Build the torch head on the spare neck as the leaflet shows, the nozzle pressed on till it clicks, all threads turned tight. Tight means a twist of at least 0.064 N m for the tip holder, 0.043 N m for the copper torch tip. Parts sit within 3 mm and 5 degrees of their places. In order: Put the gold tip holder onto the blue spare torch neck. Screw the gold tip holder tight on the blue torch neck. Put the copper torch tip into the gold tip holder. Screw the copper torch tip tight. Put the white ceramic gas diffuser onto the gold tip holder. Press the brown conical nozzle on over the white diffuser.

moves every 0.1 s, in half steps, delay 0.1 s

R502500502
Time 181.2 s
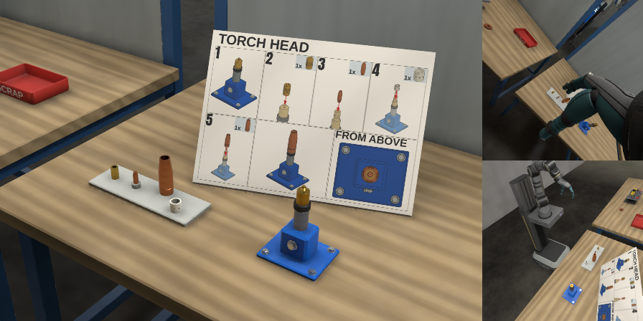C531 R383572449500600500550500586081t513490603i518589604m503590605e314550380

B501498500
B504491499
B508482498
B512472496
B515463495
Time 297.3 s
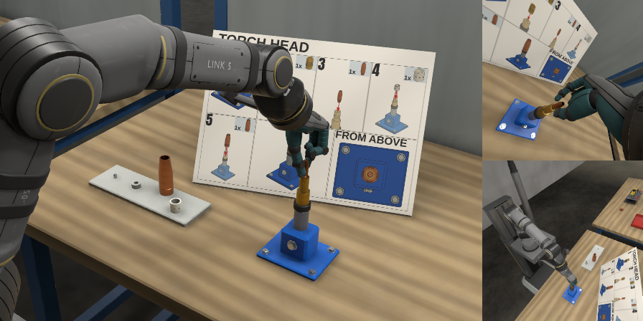C531 R526621451501600500577500564003t506529605i522551606m505537561e456555376

Rt506509499i496491498
Rt508506499i496493498
Ri497496499
hold
Ri498496498
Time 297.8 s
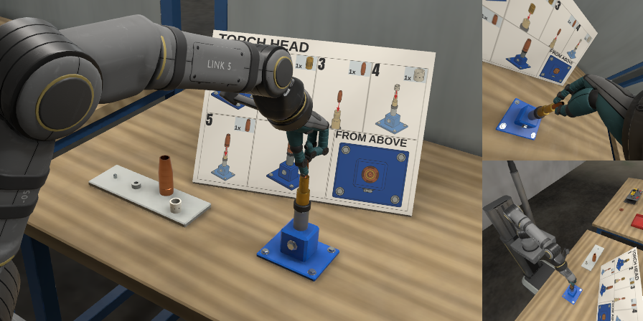C531 R526621451501600500577500564000t507533605i520546605m505537561e456555376

Rt506506498i497496498
Rt507506498
Ri497495498
Rt507507498i497494498
Ri498494498
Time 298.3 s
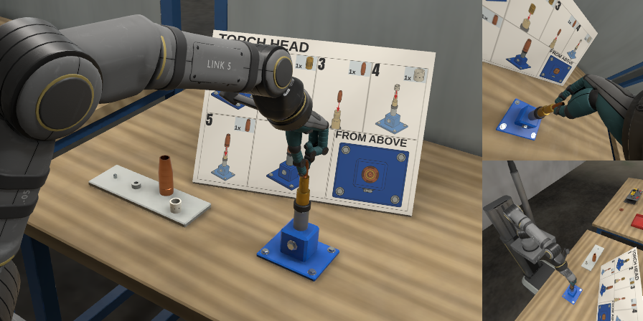C531 R526621451501600500577500564000t510531605i516548605m505537561e456555376

Rt504500500i499501500
Rt502498499i499503500
Rt502496499i499505500
Rt499497500i500504500
Rt495498500i504502500
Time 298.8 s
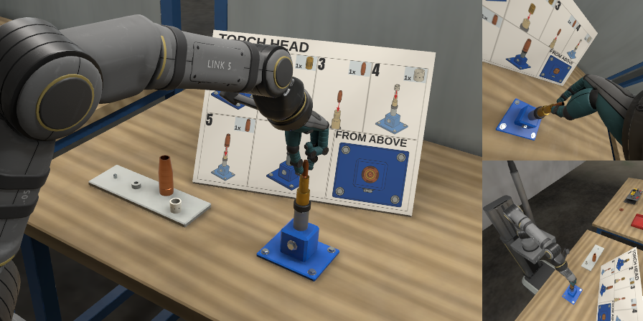C531 R526621451501600500577500564003t515529605i513551606m505537561e456555376

Rt491501500i508499500
Rt490504500i509496500
Rt494505500i506495500
Rt499506499i501494499
Rt505508499i497492498
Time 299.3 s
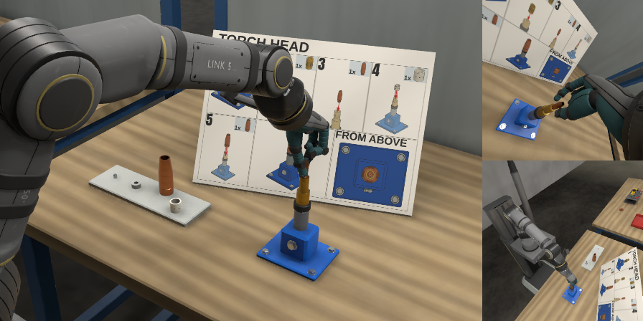C531 R526621451501600500577500564002t504530605i522550606m505537561e456555376

Rt507508499i496492498
Rt507505500i497495499
Rt506505499
Rt507505498i498496498
Ri497496498
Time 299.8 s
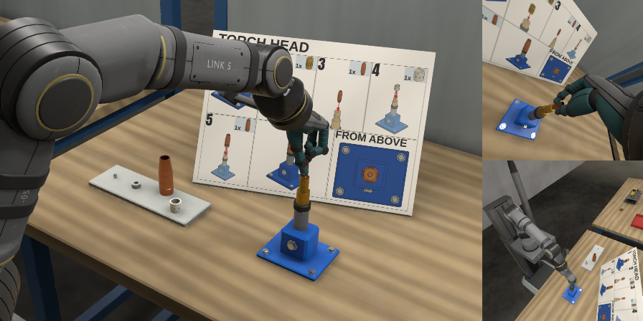C531 R526621451501600500577500564000t507533605i519546605m505537561e456555376

Rt507506498i497496498
Rt507506498i497495498
Rt507507498i497495498
Ri498494498
Rt506508498
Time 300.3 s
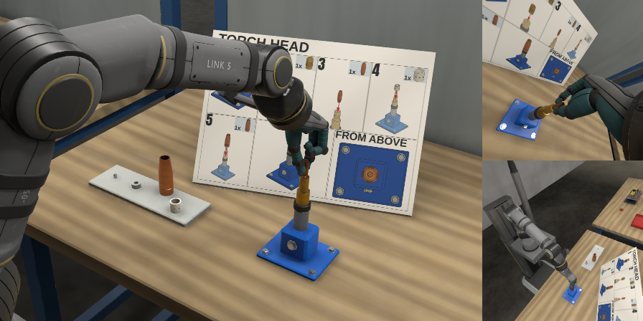C531 R526621451501600500577500564000t511531605i515548605m505537561e456555376

Rt503499500i499502500
Rt502496500i499505500
hold
Rt496497500i502503500
Rt492500500i506500500
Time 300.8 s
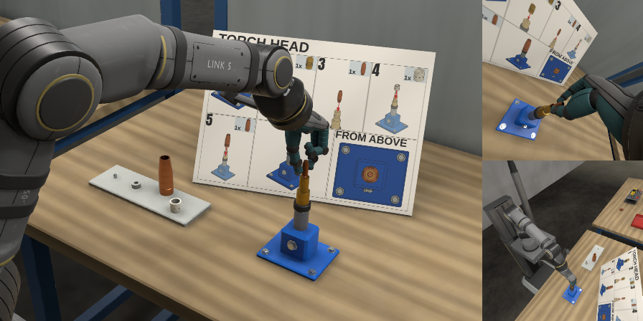C531 R526621451501600500577500564004t515528605i513552606m505537561e456555376

Rt490503500i509498500
Rt491504500i508496500
Rt497506499i504495499
Rt503507499i499493499
Rt507509498i496491498
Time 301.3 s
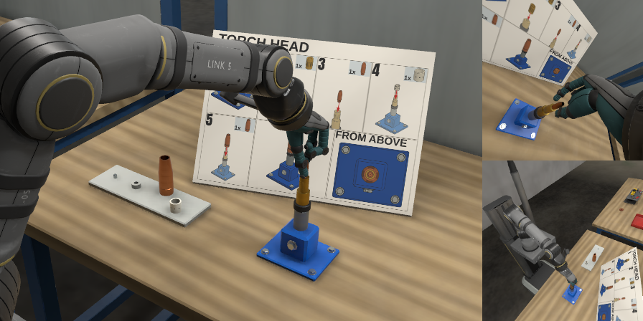C531 R526621451501600500577500564000t504531605i523550605m505537561e456555376

Rt507506499i496494499
hold
Rt506505499i497496498
Rt506505499
Rt507505498i497496498
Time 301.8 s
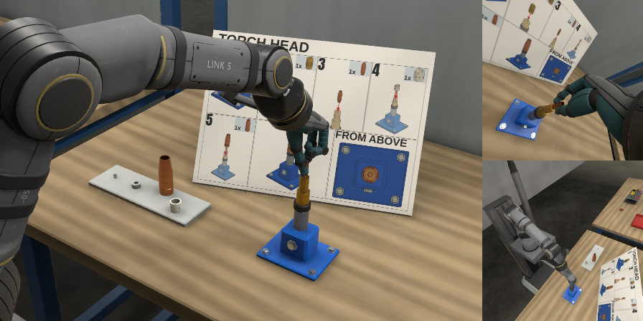C531 R526621451501600500577500564000t507533605i520546605m505537561e456555376

Rt507506498i497495498
Rt508507498i497495498
hold
hold
Rt504500500i499501500
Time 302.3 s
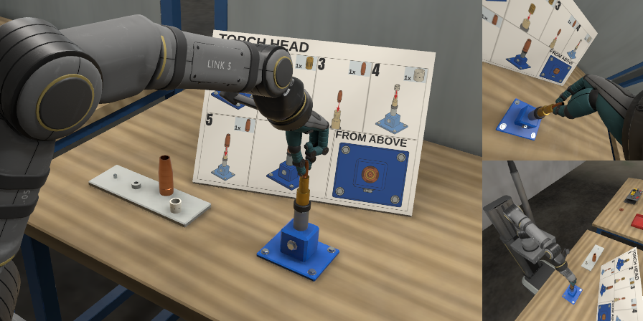C531 R526621451501600500577500564000t511531605i515548605m505537561e456555376

Rt503497499i499503500
Rt503496499i499505500
Rt499497499i500503499
Rt494498500i504502500
Rt490501500i508499500
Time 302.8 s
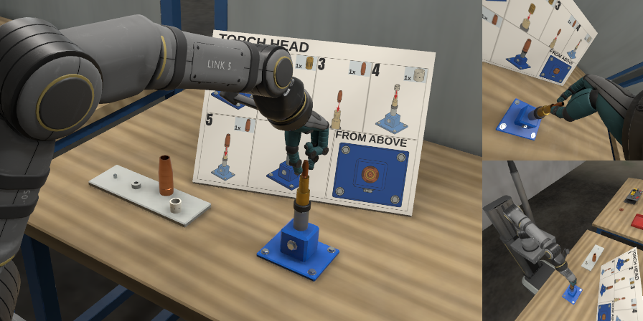C531 R526621451501600500577500564005t515528604i513553605m505537561e456555376

Rt490504500i509496500
Rt495506500i506495500
Rt501507499i501493499
Rt505508499i496492498
Rt506508499i495492498
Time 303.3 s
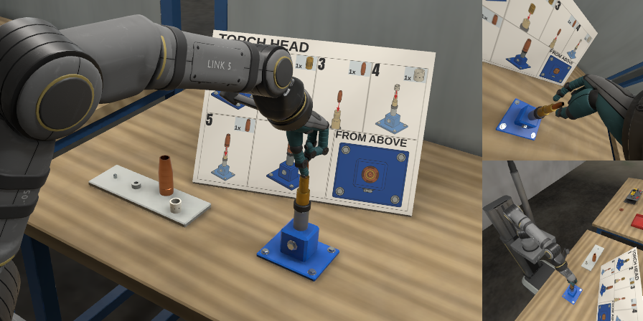C531 R526621451501600500577500564000t505532604i523548605m505537561e456555376

Rt507505500i497496499
hold
Rt507505499i498496499
Ri497496498
Rt507506498
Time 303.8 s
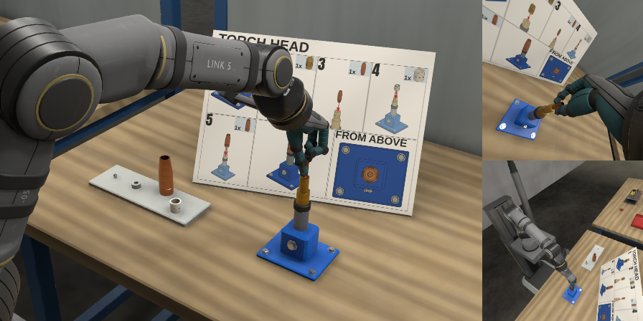C531 R526621451501600500577500564000t507533605i519546605m505537561e455555376

Rt508506498i497495498
hold
Rt507508497i498494498
hold
Rt502499500i498502500
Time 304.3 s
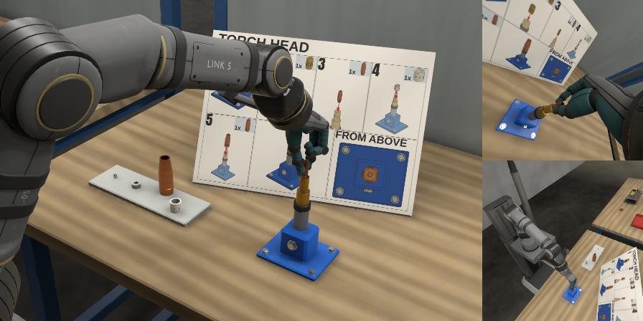C531 R526621451501600500577500564000t512531605i515549606m505537561e456555376

Rt502496500i499505500
Rt500496500
Rt496497500i503503500
Rt492500500i507500500
Rt490503500i509497500
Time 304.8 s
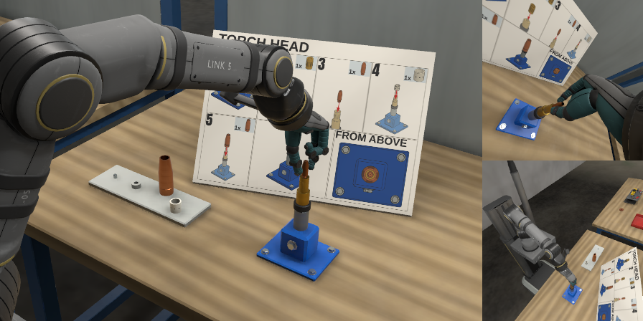C531 R526621451501600500577500564005t514527605i514553606m505537561e456555376

Rt493505499i507495499
Rt498506499i502494499
Rt504508499i498493499
Rt506508499i496492498
Rt507506500i497495499
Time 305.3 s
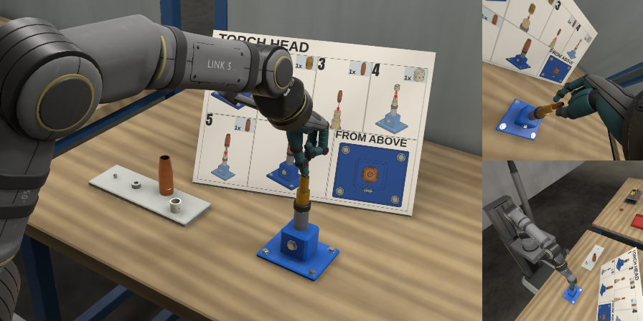C531 R526621451501600500577500564000t505533604i522547605m505537561e456555376

Rt506505499
Rt507505499i498496499
Ri497496498
Rt507505498
Rt507506498i497495498
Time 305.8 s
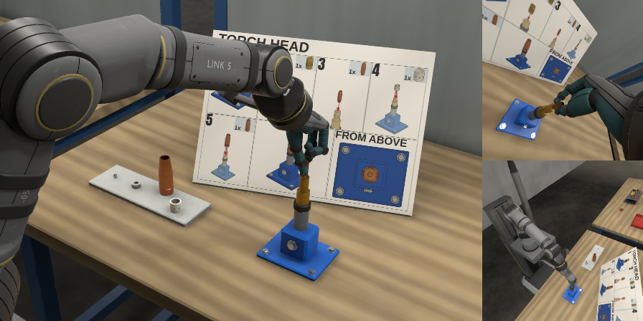C531 R526621451501600500577500564000t508533605i519546605m505537561e455555376

Rt507507497i497495498
Rt507507498
hold
Rt503507498
Rt502502499i500499499
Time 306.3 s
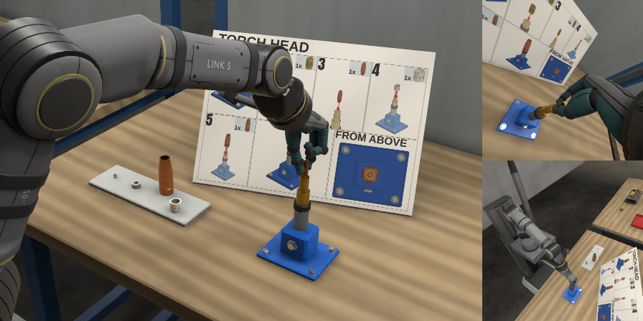C531 R526621451501600500577500564000t513531605i514548605m505537561e456555376

Rt501497500i499504500
Rt501496500i499505500
hold
hold
Rt499499500
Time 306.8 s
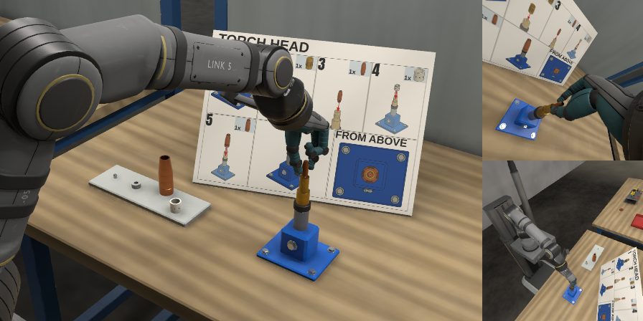C531 R526621451501600500577500564005t515527605i513553605m505537561e456555376

hold
hold
Rt499499500m500500501
hold
Rt499500500i500498500m500500501
hold
R502500500
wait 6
Rt499506500i500495500
hold
Rt500507500i501495500
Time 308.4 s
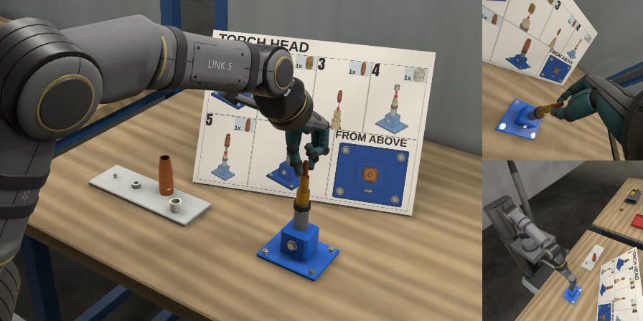C531 R526621451501600500577500564004t513528605i513551606m505537562e456555376

Rt501503499
Rt501507497i501493497m500500499
Rt502511495i502488495m500500497
Rt501513495i502487495
R500500500m500500497
Rm500500497
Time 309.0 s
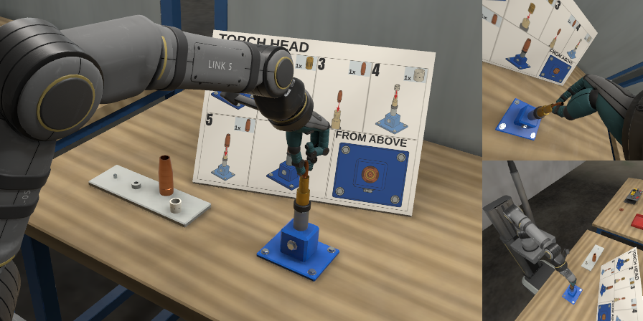C531 R526622451501600500577500564000t513531604i514548605m505537559e456555376

hold
Rm500500497
hold
hold
Rm500500498
hold
hold
Rt502512496m500501498
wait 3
Rt501506498i501494498m500500501
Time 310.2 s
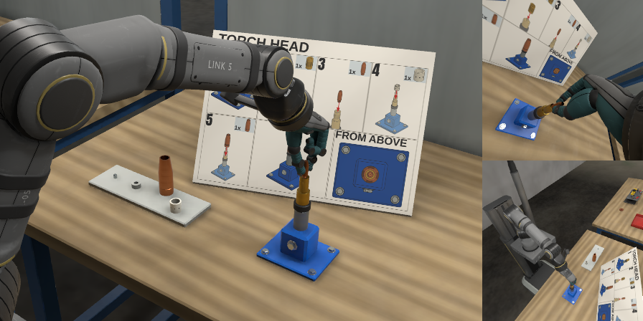C531 R526622451501600500577500564000t513531604i514548606m505538553e456555376

Rt500496500i500504500m500500502
Rt498495500i501505500m500500503
Rt495497500i504503500
Rt492501500i507499500m500499502
Rt491504500i508496500
Rt495505500i506495500m500500502
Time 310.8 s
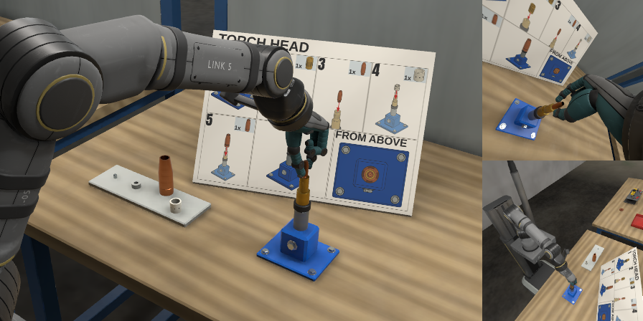C531 R526622451501600500577500564005t507528605i519551606m505538556e456555376

Rt501507500i501493499
Rt508511498i496490497
Rt510512498i494488496
Rt511507499i496492498
Ri497493498m500500501
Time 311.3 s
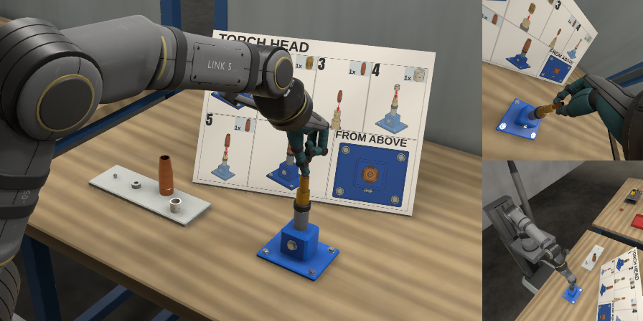C531 R526622451501600500577500564000t506534605i519545605m505538557e456555376

Rt511508498
Rt510509497i498491496
Rt509511495i498490495
Rt508512495i498489495
hold
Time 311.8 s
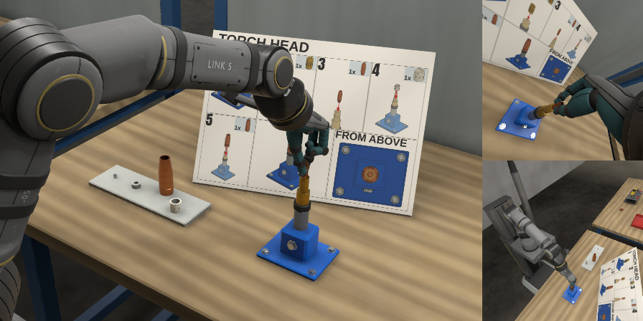C531 R526622451501600500577500564000t510532605i517547606m505538558e456555376

Rt507513495i499488495
hold
Rt503499500i497502500
Rt503496500i498505500
Rt502496500i498505500
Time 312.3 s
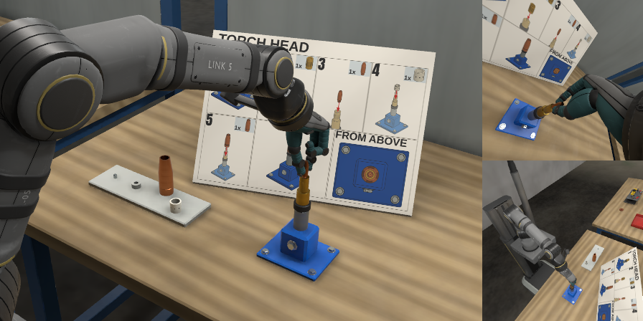C531 R526622451501600500577500564001t512530605i514549606m505538558e456555376

Rt498497500i501503500
Rt493500500i506500500
Rt490503500i509497500
Rt491505500i509495500
Rt497507499i504494499
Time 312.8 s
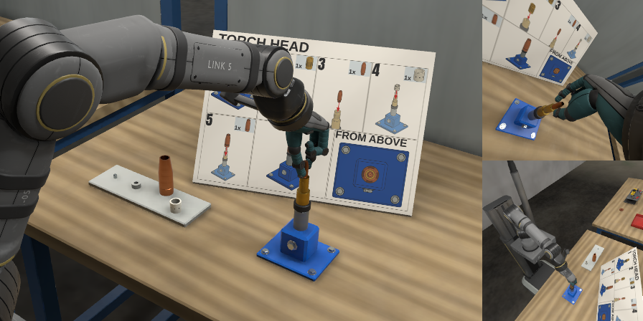C531 R526622451501600500577500564004t506528605i520551606m505538558e456555376

Rt505510499i498491498
Rt509512498i494488496
Rt511507499i495491497
hold
Rt510507498i497493497
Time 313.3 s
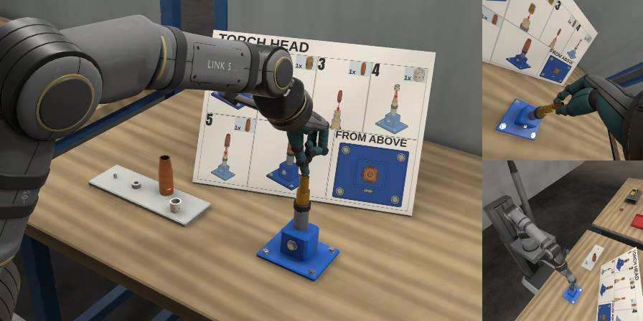C531 R526622451501600500577500564000t506534605i519545606m505538558e456555376

Rt510509497i498492497
Ri498491496
Rt509511496i498489496
Rt508512495i498489495
Rt507513495i499488495
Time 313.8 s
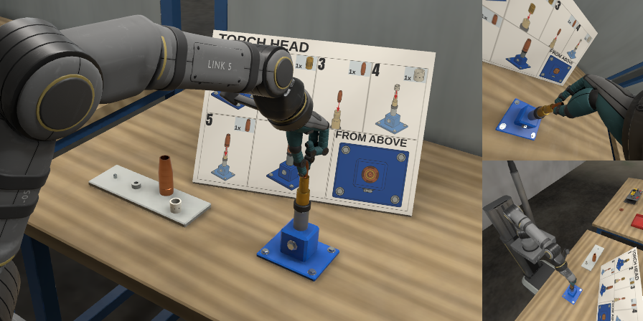C531 R526622451501600500577500564000t510531605i516547606m505538558e456555376

hold
Rt502500500i499500500
Rt501497500i499503500
Rt501496500i499505500
Rt499497499i500503499
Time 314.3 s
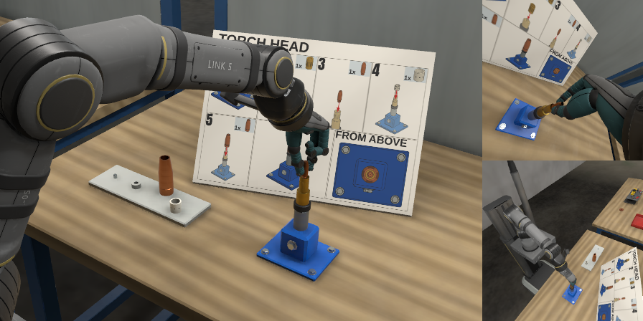C531 R526622451501600500577500564003t513529605i513550606m505538558e456555376

Rt495498500i504502500
Rt491502500i508498500
Rt490504500i509496500
Rt494506500i506494500
Rt501508499i500492499
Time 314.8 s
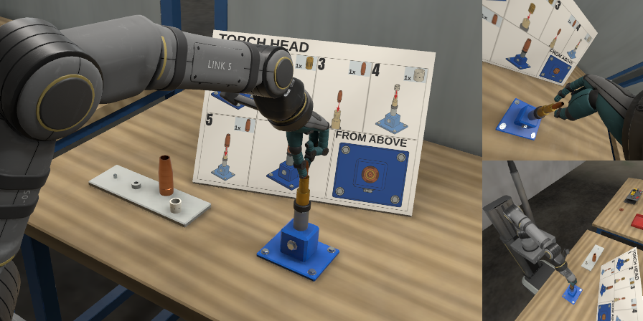C531 R526622451501600500577500564003t504529605i521550606m505538558e456555376

Rt508511498i496489497
Rt511512497i495488496
Rt510507498i496493497
Rt510507498
hold
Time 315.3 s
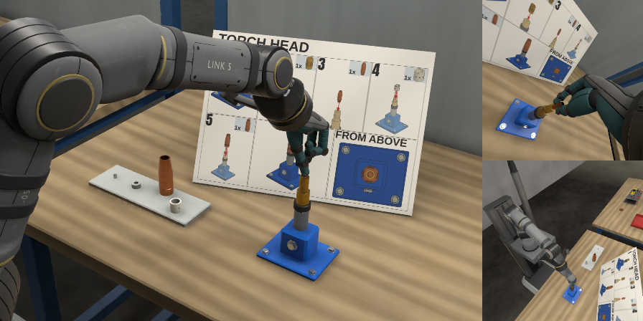C531 R526622451501600500577500564000t507533605i519545606m505538558e456555376

Rt510510497i498491496
Rt509511496i498490496
Rt509512495i498489495
hold
Rt507513495
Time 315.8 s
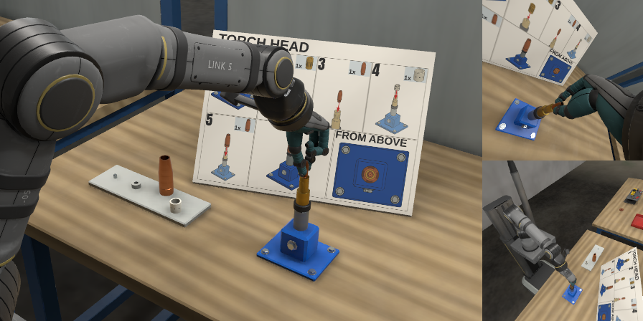C531 R526622451501600500577500564000t511531605i515548606m505538558e456555376

hold
Rt502499500i499502500
Rt502496500i498505500
Rt501495500
Rt497497500i502503500
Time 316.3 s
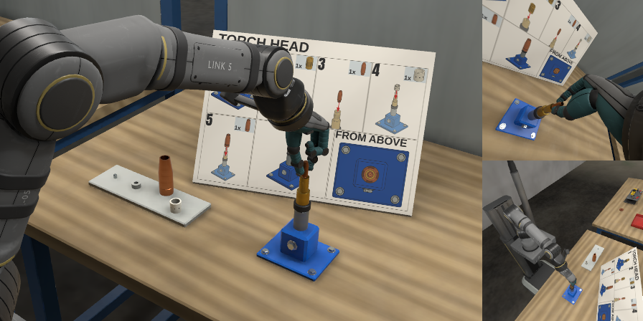C531 R526622451501600500577500564004t514529605i513551606m505538558e456555376

Rt492500500i507500500
Rt490504500i510496500
Rt492506500i507494500
Rt498507499i502493499
Rt506510498i497490497
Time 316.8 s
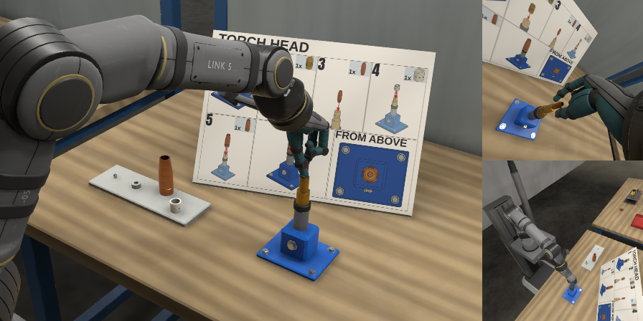C531 R526622451501600500577500564000t503530605i522548606m505538558e456555376

Rt510512497i495488496
Rt511507499i496492498
hold
Rt510507498i497493497
Rt509509497i497491496
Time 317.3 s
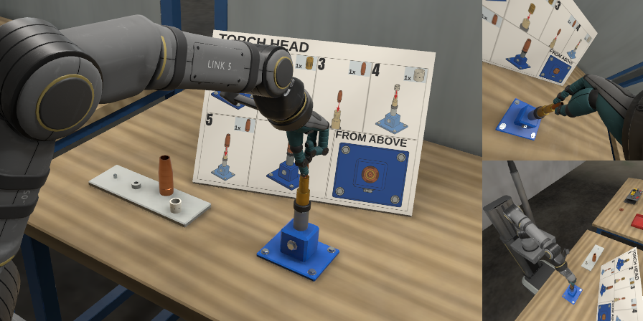C531 R526621451501600500577500564000t508533605i519545606m505538558e456555376

Rt509510496
Rt509512495i498490495
Ri498489495
Ri499488495
Rt506514495
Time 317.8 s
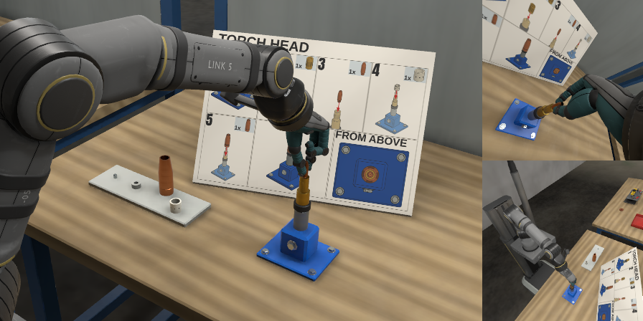C531 R526622451501600500577500564000t512531605i514548606m505538558e456555376

Rt502500500i500501500
Rt501497500i499503500
Rt501495500i499504500
Rt499497500i501503500
Rt494499500i505501500
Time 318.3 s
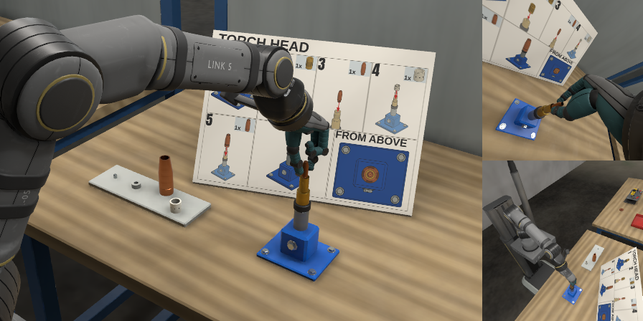C531 R526622451501600500577500564005t514528605i513551606m505538558e456555376

Rt490503500i509498500
Rt490505500i509496500
Rt495506499i505494499
Rt503509499i499491498
Rt509511498i495488497
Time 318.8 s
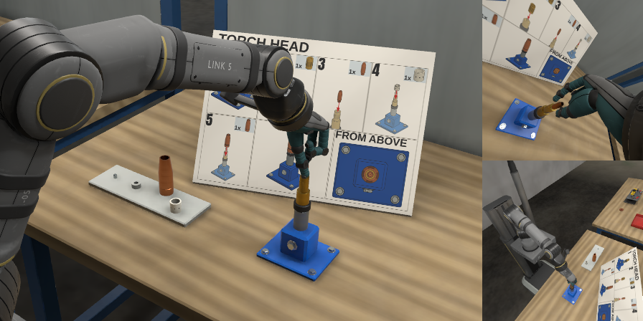C531 R526622451501600500577500564000t503532605i523547605m505538558e456555376

Rt510511497i495488496
Rt510507499i496493498
Rt510507498i497493497
Rt510508498
Rt510510497i498491496
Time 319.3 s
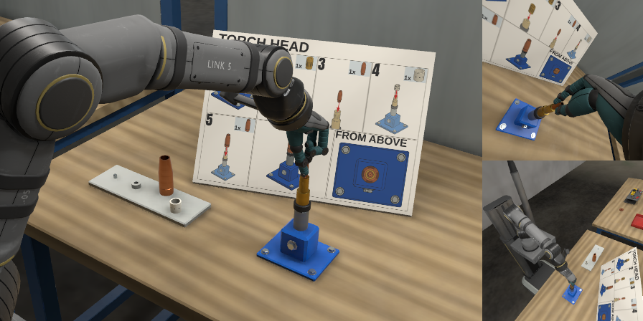C531 R526621451501600500577500564000t507533605i518545606m505538558e456555376

Rt510511496
Rt509512495i497489495
hold
Rt508513495i499488495
hold
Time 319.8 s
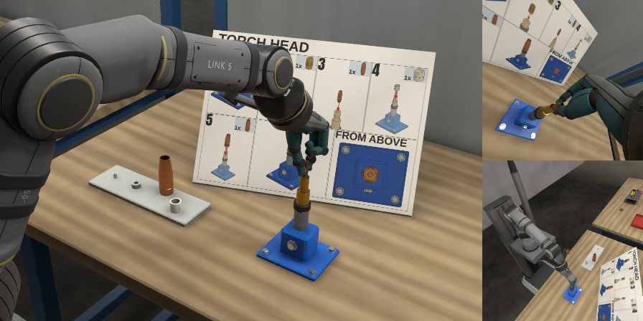C531 R526622451501600500577500564000t511531605i513548606m505538558e456555376

Rt503498500i500502500
Rt502495500i499505500
Rt500496500
Rt496498500i503502500
Rt491501500i507499500
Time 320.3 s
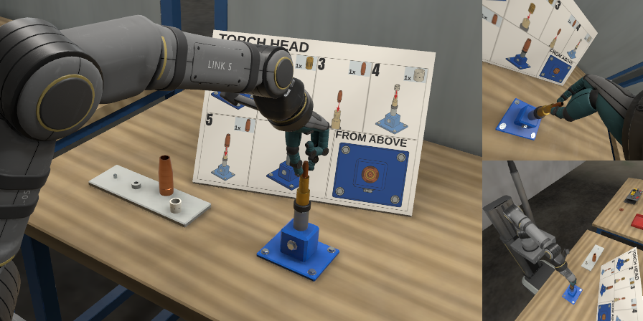C531 R526622451501600500577500564006t514527605i513552606m505538558e456555376

Rt490504500i510496500
Rt493506499i507495499
Rt500508499i502493499
Rt507511498i496489497
Rt510512498i494488496
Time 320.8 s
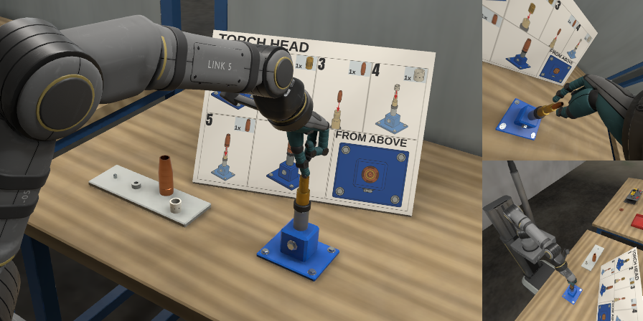C531 R526622451501600500577500564000t505533604i522546605m505538558e456555376

Rt511507499i496492497
Ri497493497
Rt510508498
Rt510509497
Rt509511496i497490496
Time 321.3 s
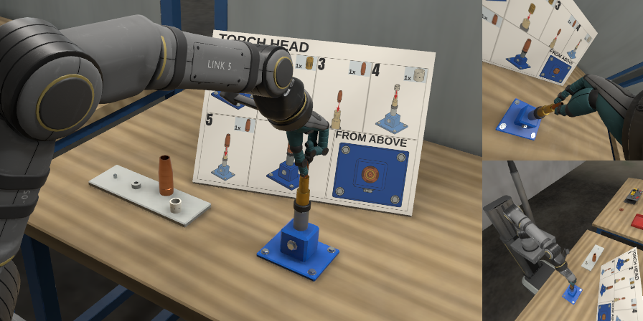C531 R526621451501600500577500564000t508533605i518546606m505538558e456555376

Rt509511495
Rt508512495i498488495
hold
Rt506514495
R500500500t502499500i500501500
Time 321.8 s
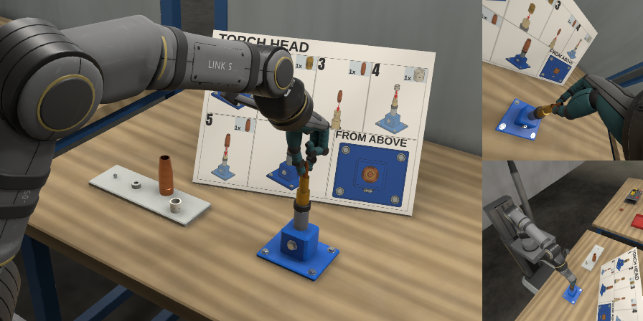C531 R526622451501600500577500564000t512531605i513548606m505538558e456555376

Rt502496500i500504500
Rt501496500i499505500
Rt498497500i502503500
Rt493500500i506501500
Rt490503500i509497500
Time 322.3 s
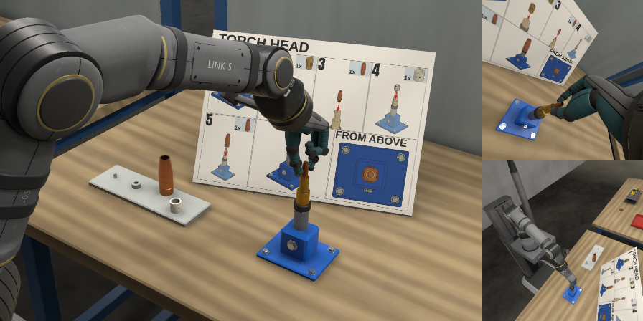C531 R526622451501600500577500564006t513527605i514552606m505538558e456555376

Rt490505500i508495500
Rt496507499i503494499
Rt505510499i498491498
Rt510512497i495488496
Rt512507499i496491498
